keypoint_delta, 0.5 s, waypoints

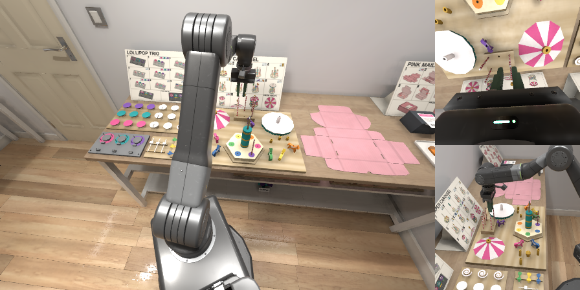R 119 492 745, 0 100 0, -99 0 13, 18. Camera 685, 0 77 64, 100 0 0

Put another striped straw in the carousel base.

R494510505500499501500499501
